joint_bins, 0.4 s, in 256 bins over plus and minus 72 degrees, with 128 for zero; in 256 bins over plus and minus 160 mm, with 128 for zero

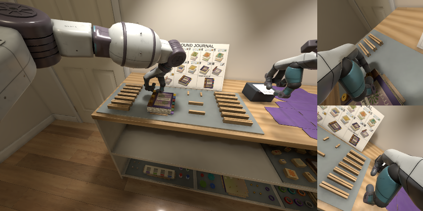R joints 151 70 -101 114 -104 71 -133, 741 -352 172, 0 0 -100, 100 0 0, 16, tips 24 33 133, 26 84 136, 9 54 93. L joints 143 26 -111 87 82 -102 135, 838 147 58, -2 -4 -100, -21 -98 4, 3, tips 24 -40 132, 27 -73 135, 9 -54 87. Torso joints 271. Base. Camera 266 15 413, 78 15 -61, 18 -98 0

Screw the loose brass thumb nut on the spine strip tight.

128 128 128 128 128 128 128 34 128 128 128 128 128 128 128 128 128 131 147 127 148 107 173 53 0 128 128 128 128 128 128 128 128 124 127 128 128 128
